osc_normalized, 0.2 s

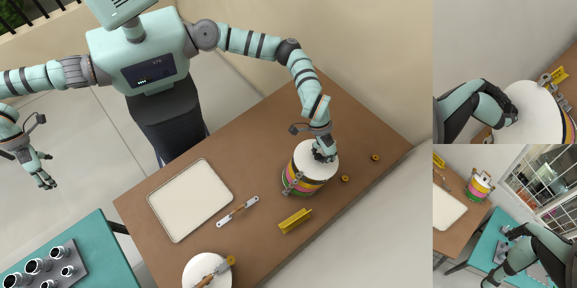R 368 -390 333, 0 0 -100, 100 0 0, 81, tips 13 -10 103, 18 89 104, 3 90 105. L 616 426 246, 0 0 -100, -95 -31 0, 17, tips 13 -22 104, 17 -52 105, 3 -51 105. Base. Camera 794 34 1020, -41 11 -90, 36 93 -6

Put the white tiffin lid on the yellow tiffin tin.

[0.000, 0.000, 0.000, 0.000, 0.000, 0.000, -1.00, 0.000, 0.000, 0.000, 0.000, 0.000, 0.000, 0.000, 0.000, 0.000, 0.020, -0.004, -0.021, 0.000, -0.002, 0.031, 0.95, 0.000, 0.000, 0.000, 0.000, 0.000, 0.000, 0.000, 0.000, 0.000, 0.000, 0.000, 0.000]
